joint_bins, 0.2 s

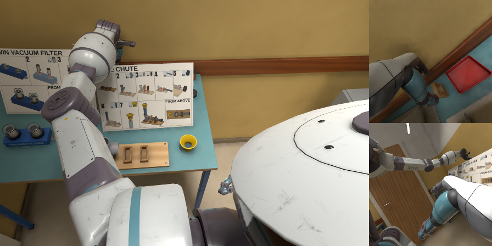R joints -27 35 -3 131 115 -66 -27, 184 -75 999, -52 79 -32, 70 61 37, 119, tips 21 -14 152, 30 130 154, 6 130 154. L joints 75 27 -65 43 54 -59 8, 936 335 946, -13 16 -98, -98 9 15, 46, tips 22 -12 153, 22 -104 155, 8 -54 93. Torso joints 569. Base. Camera -41 171 1803, 57 -11 -81, -12 -99 5

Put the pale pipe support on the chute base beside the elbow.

128 128 128 128 128 128 128 255 128 128 128 128 128 128 128 128 128 128 125 125 124 122 128 133 100 128 128 128 128 128 128 128 128 128 128 128 128 128
